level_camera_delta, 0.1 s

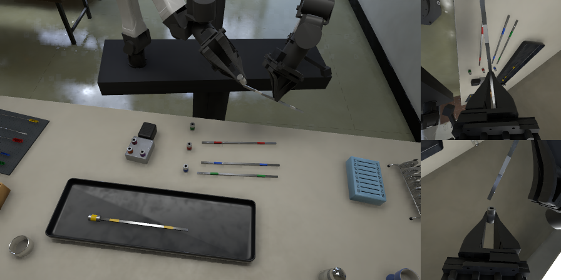R 110 471 520, 42 -6 -91, 72 -59 37, 15. L 233 561 548, -44 81 -39, 30 -28 -91, 5. Camera 747, 6 82 57, 100 -7 0

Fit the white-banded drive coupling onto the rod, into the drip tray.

R498480511494501490490 L499484501492500507495
